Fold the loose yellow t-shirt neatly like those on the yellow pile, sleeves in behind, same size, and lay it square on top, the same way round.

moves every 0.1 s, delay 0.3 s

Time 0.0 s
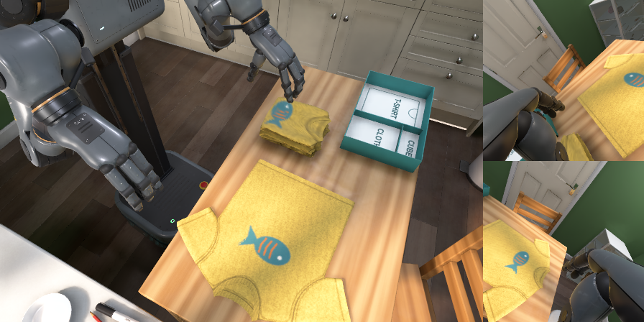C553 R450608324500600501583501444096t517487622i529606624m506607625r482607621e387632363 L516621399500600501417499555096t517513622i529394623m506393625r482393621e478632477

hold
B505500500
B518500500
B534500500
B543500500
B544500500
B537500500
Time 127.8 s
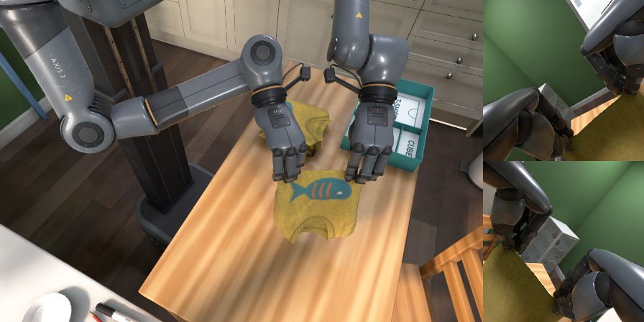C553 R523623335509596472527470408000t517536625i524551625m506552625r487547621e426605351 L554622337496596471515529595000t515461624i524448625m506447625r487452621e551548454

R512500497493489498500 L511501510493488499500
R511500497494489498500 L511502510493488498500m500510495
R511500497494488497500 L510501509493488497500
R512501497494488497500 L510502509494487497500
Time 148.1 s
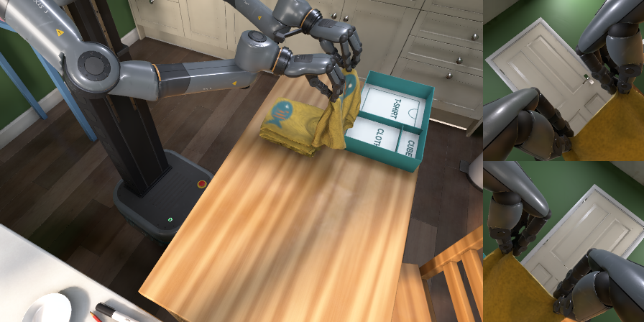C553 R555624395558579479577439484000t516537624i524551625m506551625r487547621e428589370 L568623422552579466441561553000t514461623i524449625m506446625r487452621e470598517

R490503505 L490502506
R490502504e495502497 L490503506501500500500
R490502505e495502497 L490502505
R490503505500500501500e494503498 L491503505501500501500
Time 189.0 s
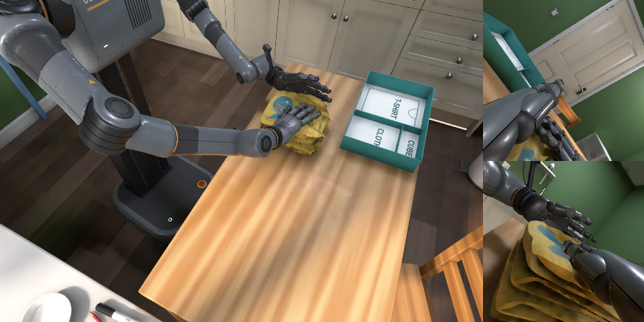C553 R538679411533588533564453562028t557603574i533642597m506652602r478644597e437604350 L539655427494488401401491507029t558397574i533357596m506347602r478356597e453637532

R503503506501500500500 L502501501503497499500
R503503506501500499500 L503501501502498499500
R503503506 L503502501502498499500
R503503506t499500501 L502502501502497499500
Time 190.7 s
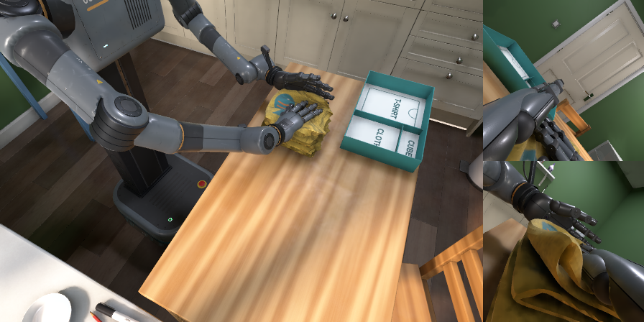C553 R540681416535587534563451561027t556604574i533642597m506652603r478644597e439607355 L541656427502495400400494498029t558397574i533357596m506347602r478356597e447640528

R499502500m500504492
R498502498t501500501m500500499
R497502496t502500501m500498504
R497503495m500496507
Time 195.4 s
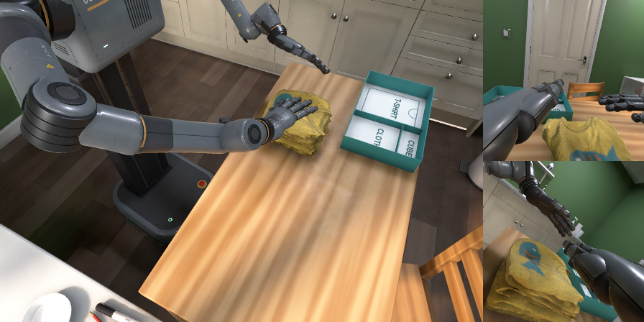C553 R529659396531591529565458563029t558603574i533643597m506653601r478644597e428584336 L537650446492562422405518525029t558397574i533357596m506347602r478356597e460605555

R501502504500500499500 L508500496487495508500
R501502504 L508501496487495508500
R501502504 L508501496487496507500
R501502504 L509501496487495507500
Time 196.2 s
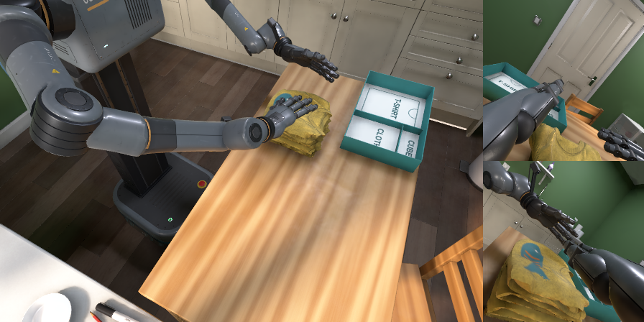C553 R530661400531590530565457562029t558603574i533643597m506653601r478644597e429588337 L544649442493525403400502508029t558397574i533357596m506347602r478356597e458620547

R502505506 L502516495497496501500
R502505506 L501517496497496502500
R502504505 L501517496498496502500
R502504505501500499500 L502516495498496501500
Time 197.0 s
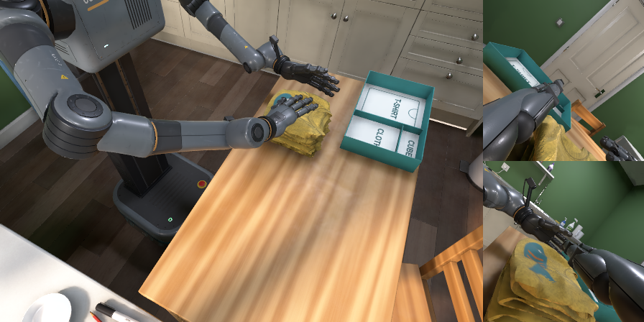C553 R532664404532589531565455562029t558603574i533643596m506653601r478644597e430593339 L548659437503507400400492496029t558397574i533357596m506347602r478356597e452634536

L495500491
R500500500 L495500491
L495500491
L495500491
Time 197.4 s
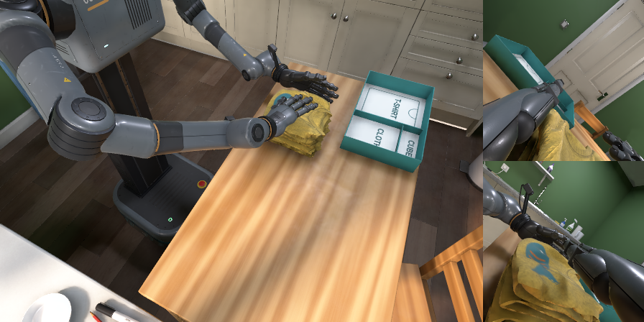C553 R532666406533589531564455562029t558603574i533643597m506653601r478644597e431595340 L548663434506505400401491493029t558397574i533357596m506347602r478356597e450639530

L496500491
L496500491
L495500491
L495500491
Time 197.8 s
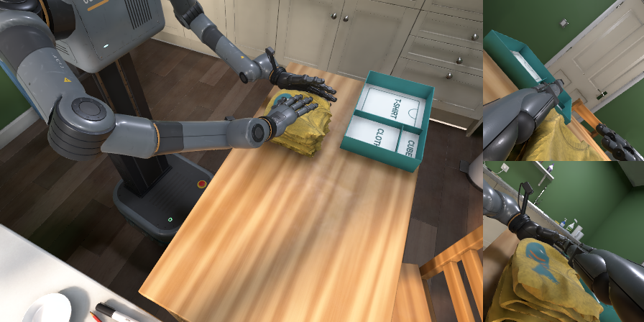C553 R532666406533589531564455562029t558603574i533643597m506653601r478644597e431595340 L546663430506505400401491493029t558397574i533357596m506347602r478356597e448641527

L497497496498500501500
L498494501496501501500
L499492504496502500500
L499492504496502500500
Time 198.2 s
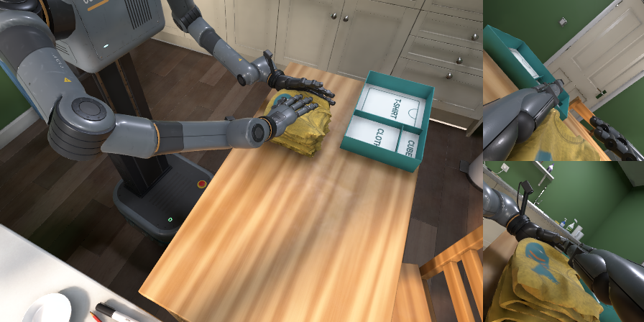C553 R532666406533589531564455562029t558603574i533643597m506653601r478644597e431595340 L544663426506505400401491493029t558397574i533357596m506347602r478356597e446643524

L499492503496502500500
L499492503496503500500
L498492504495503500500
L497493504494504500500e508493508
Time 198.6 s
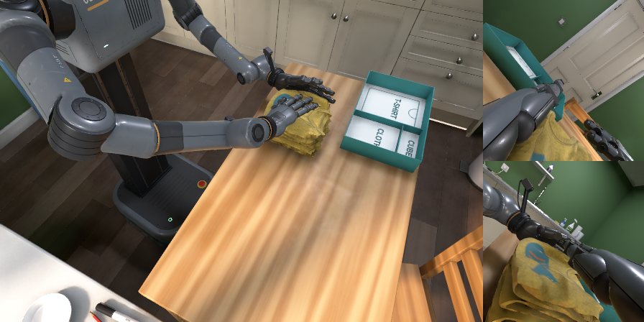C553 R532666406533589531564455562029t558603574i533643597m506653601r478644597e431595340 L544660427504500400401490496029t558397574i533357596m506347602r478356597e448641527

L497494505493505501500
L497493504494504501500
R500501501 L497495501496503500500
R500502502 L496499498498503500500
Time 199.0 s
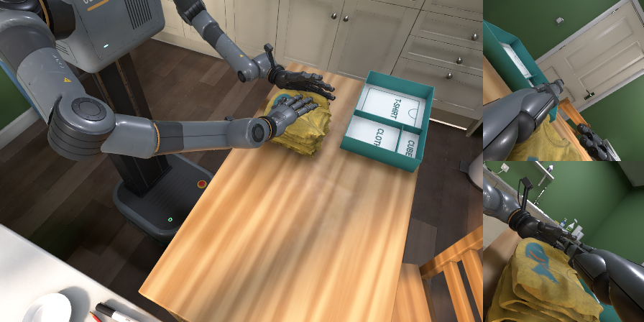C553 R532666406533589531564455562029t558603574i533643597m506653601r478644597e431595340 L543656429500492400400490501029t558397574i533357596m506347602r478356597e451638531

R501503502500500499500 L497500496
R501503501 L498499496499502500500
R501503501 L497499496499502501500
R501503502 L497500496500502501500
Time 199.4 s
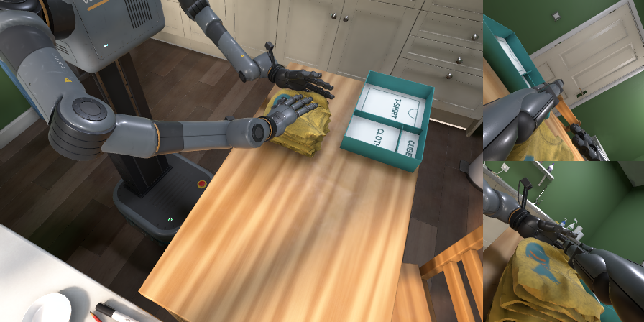C553 R532666406533589532564455562029t558603574i533643597m506653601r478644597e431595340 L541654430494486401401490507029t558397574i533357596m506347602r478356597e454635533

R501503502501500500500 L497500496500502500500
R501502502 L497500496499502500500
R501503502 L497500496499502501500
R501503502500500499500 L497499496499502501500
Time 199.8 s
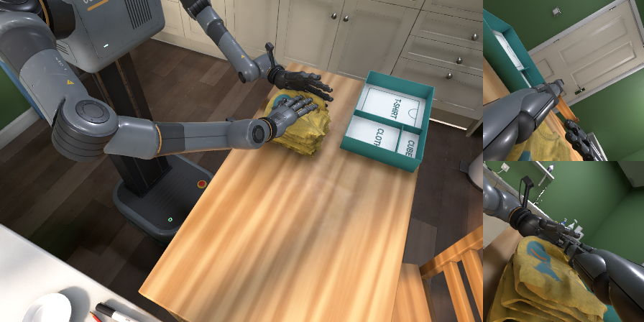C553 R532668407533589532564454562029t558603574i533643597m506653601r478644597e431597341 L540654428492485401401489510029t558397574i533357596m506347602r478356597e456635534

R501503502 L497499496500502500500
R500504502 L497500496500502500500
R501507502
R502510503501500499500
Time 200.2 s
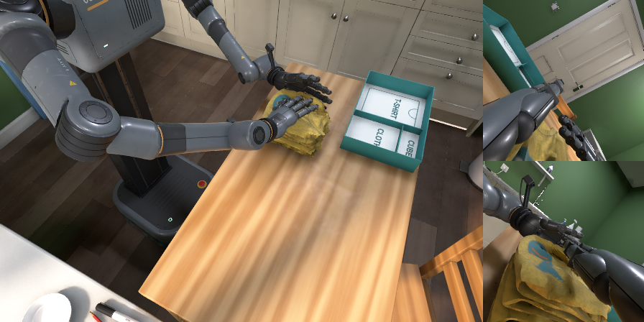C553 R533669408534588532564453561029t558603574i533643597m506653601r478644597e431599342 L538654426489483402402488513029t558397574i533357596m506347602r478356597e457635534

R502511504
R501511503
R501509502
R500508500
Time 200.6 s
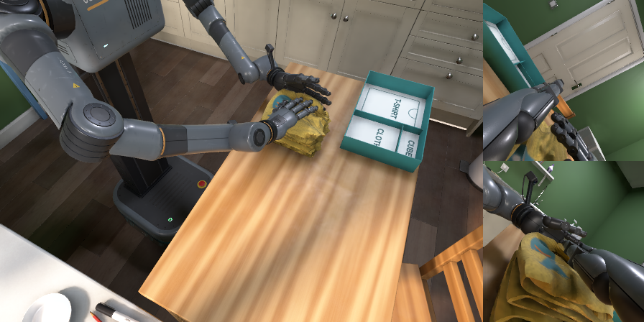C553 R534672409534588533564453561029t558603574i533643597m506653601r478644597e432602344 L538654425488484402402488514029t558397574i533357596m506347602r478356597e458634534

R500507500
R500507500
R500507500 Lr500500501
R500507500
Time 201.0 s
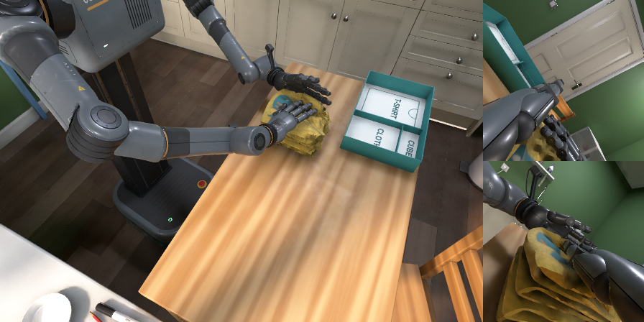C553 R534676410535588533563452561029t558603574i533643597m506653601r478644597e432605346 L538654425488484402402488514029t558397574i533357596m506347602r478356597e458634534

R500507500501500499500
R500507499
R499504499
R497502497
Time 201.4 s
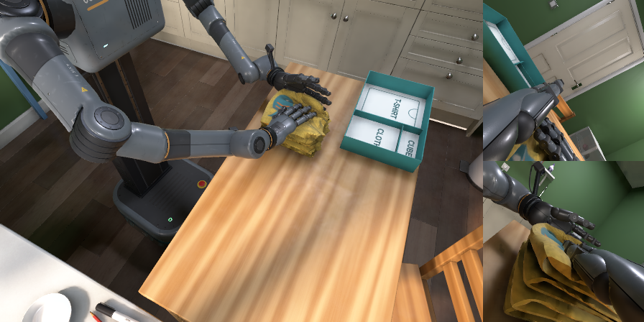C553 R534679410534588533563452561029t558603574i533643597m506653601r478644597e432607347 L538654425488484402402488514029t558397574i533357596m506347602r478355597e458634534

R497502496 Lr500500499
R497502496t500501500
R497502496
R497501496 Lr500500499
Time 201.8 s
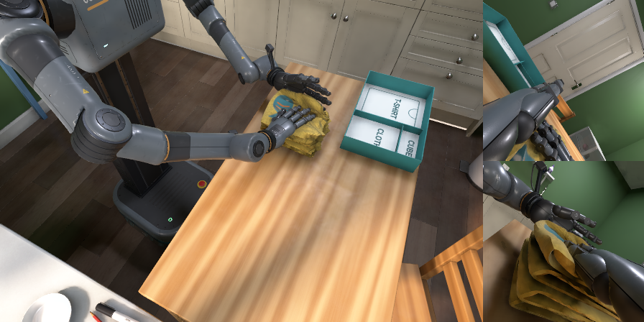C553 R534681409535587534563451560029t558603574i533643596m506653601r478644597e432608348 L538654425488484402402488514029t558397574i533357596m506347602r478356597e458634534

R498501497t500500499 Lr500500498
Rt500500499 Lr500499497
Rt499500500 Lr499495491
Rt500500501 Lr499494490
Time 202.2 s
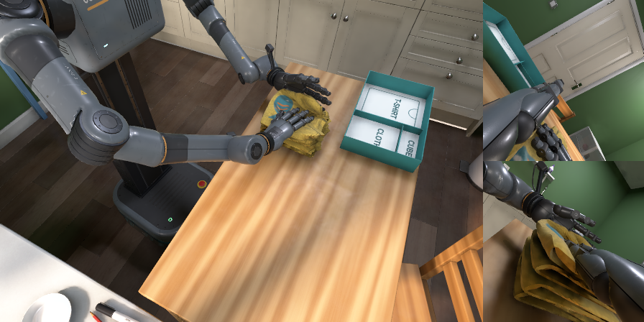C553 R532682408535587534563451560028t558603574i533643596m506653601r478644597e431608347 L538654425488484402402488514029t558397574i533357596m506347602r478358600e458634534

hold
Rr500500501 Lr500498495
L499500499
Rt501500500r500499501 Lr500501500
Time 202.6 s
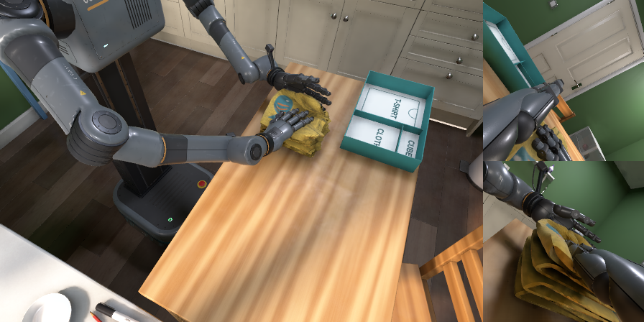C553 R532682407535587534563451560028t557604574i533643596m506653601r478644597e431608346 L538654425488484402402488514029t558397574i533357596m506347602r478356596e458634534

Rr500500499 Lr500500501
Rt501499500r500500499 Lr500500502
Rr500499500 Lr500501503
Rt499500500r500499501
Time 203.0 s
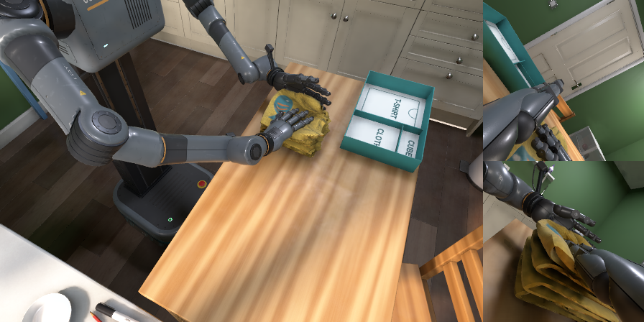C553 R532682407535587534563451560028t559603574i533643596m506653601r478644597e430608346 L537654425488484402402488514029t558397574i533357596m506347602r478354591e458634534

Lr500502504
Rr500501500 Lr500502504
L500499500
L499498501501500499500
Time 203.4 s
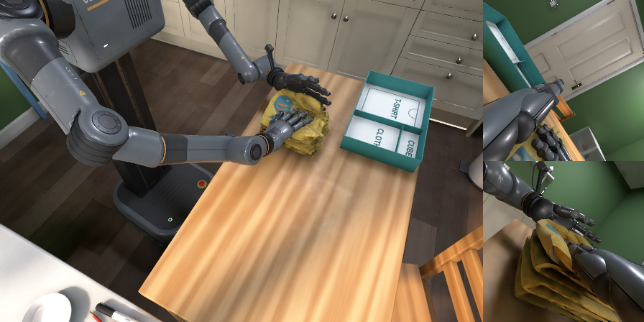C553 R532682407535587534563451560029t559603574i533643596m506653601r478644597e430608346 L537654425488484402402488514029t558397574i533357596m506347602r478355594e458634534

L498498502
Rt499500500 L498498502502500499500
L496498503502500499500r500499499
Rr500499500 L493499506501500499500
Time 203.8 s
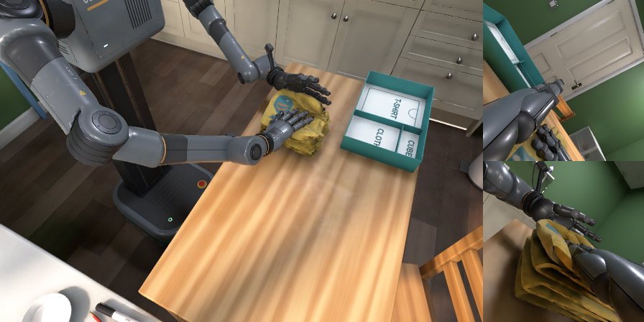C553 R532682407535587534563451560028t558603574i533643596m506653601r478645597e431608346 L537653425488484402402489514029t558397574i533357596m506347602r478356598e458634534

L491500509501500499500
L490500510501501499500
L489500511501501499500
L490500511501500499500
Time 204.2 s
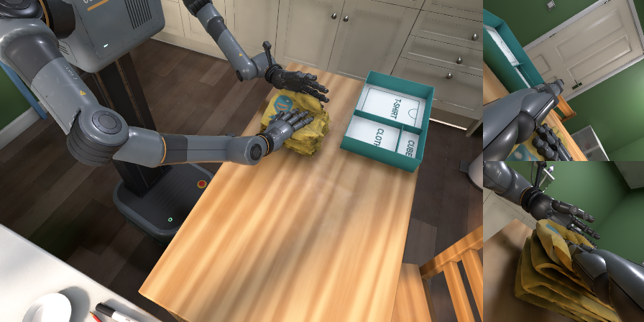C553 R532682407535587534563451560028t557603574i533643596m506653601r478644597e431608346 L535653427487487402402490514029t558397574i533357596m506347602r478356597e456633536

Rt499501500 L490500510501500499500
Rt497501500 L490500510501500499500
L490500510501500499500
L490500510501500499500
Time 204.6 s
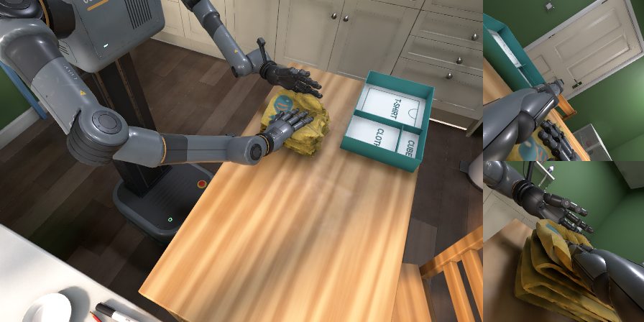C553 R532682407535587534563451560028t557603574i533643596m506653601r478644597e431608346 L531653432487489402401491514029t558397574i533357596m506347602r478356597e452630540

Rt498500500 L490500510501500499500
Rt498500500 L490500510501500499500
Rt497501500 L494497510504501498500
Rt499500500 L500493509508501497500
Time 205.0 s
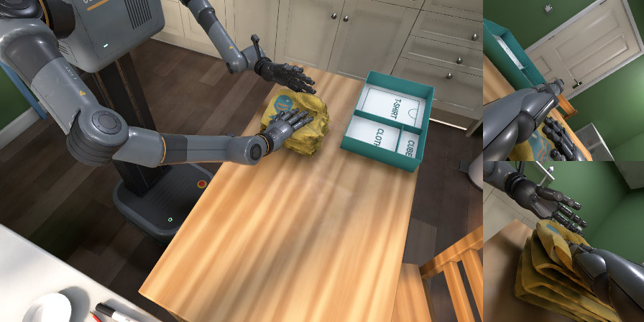C553 R532682407535587534563451560027t555604574i533643596m506653601r478644597e430608346 L526653436487491401401492514029t558397574i533357596m506347602r478356597e448627543

L504491508511501495500
L505490509512501494500
L505492508512501494500
L504495505512501494500
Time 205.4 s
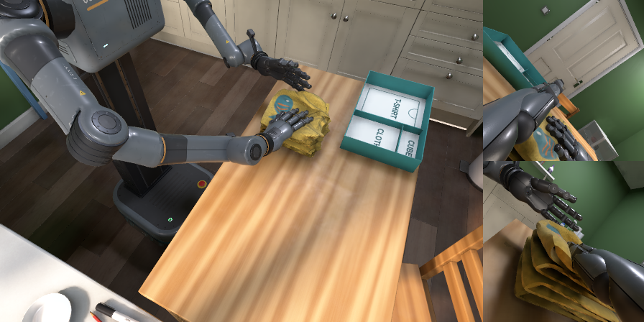C553 R532682407535587534563451560027t553604574i533643596m506653601r478644597e430608346 L524652441486498401401494514029t558397574i533357596m506347602r478356597e445622548

L504497503513502493500
L504498503513502493500
L504498503513502492500
L504499504514502492500
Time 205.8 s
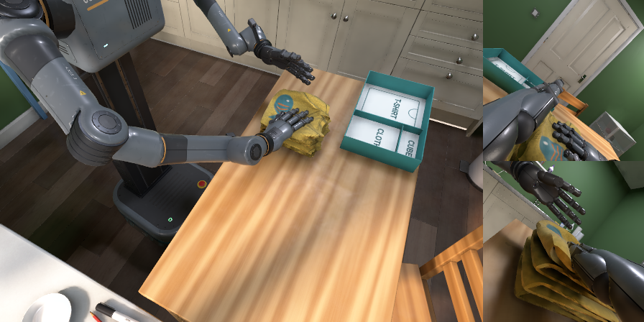C553 R532682407535587534563451560028t553604574i533643596m506653601r478644597e430608346 L526649444485517403401500515029t558397574i533357596m506347602r478356597e447616552

L504498503514502493500
L504498503513502493500
L504498503513502493500
L504498502513503493500
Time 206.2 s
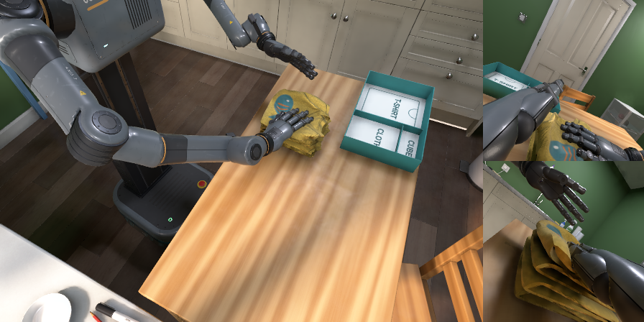C553 R532682407535587534563451560028t553604574i533643596m506653601r478644597e430608346 L527649446485539409402508519029t558397574i533357596m506347602r478356597e450610555

L504499502513503492500
L504499502514502492500
L502499502511501494500
L501499501
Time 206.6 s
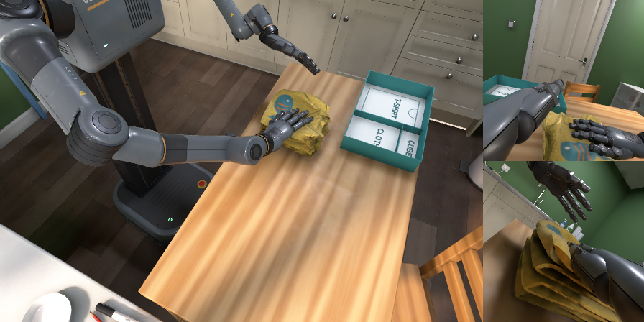C553 R532682407535587534563451560028t553604574i533643596m506653601r478644597e430608346 L529649448487558419404514525029t558397574i533357596m506347602r478356597e455602557

hold
hold
R500494500
R500488499499500501500
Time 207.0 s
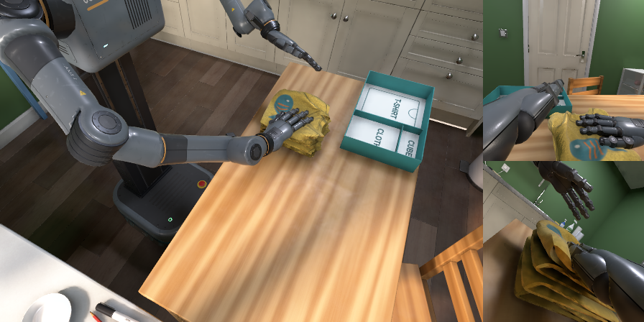C553 R532682407535587534563451560028t553604574i533643596m506653601r478644597e430608346 L530649449491570429406518529029t558397574i533357596m506347602r478356597e458598558

R500485499
R499485500t504500501
R499485500t505500500
R499486500500501501500
